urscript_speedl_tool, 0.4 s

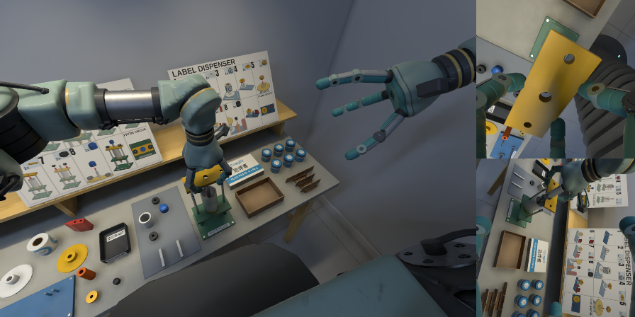R 202 227 325, -79 60 12, -16 -40 90, 142, tips 0 -82 147, 71 41 147, -71 41 147. L -87 426 313, -4 100 -3, 100 4 -7, 59, tips 0 35 146, 40 -21 147, -29 -13 145. Base. Camera 1499, 0 73 68, 100 0 0

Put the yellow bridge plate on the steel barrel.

speedl(in_tool([0.000, 0.000, 0.000, 0.00, 0.00, 0.00]), a=5) # right
rq_move(0) # right
set_thumb([0.000, 0.000, 0.000]) # right
set_index([0.000, 0.000, 0.000]) # right
set_middle([0.000, 0.000, 0.000]) # right
speedl(in_tool([-0.001, 0.000, 0.020, 0.00, -0.01, -0.04]), a=5) # left
rq_move(177) # left
set_thumb([0.000, 0.000, 0.000]) # left
set_index([0.001, -0.001, 0.002]) # left
set_middle([-0.004, -0.003, 0.002]) # left
set_base([0.000, 0.000, 0.000])
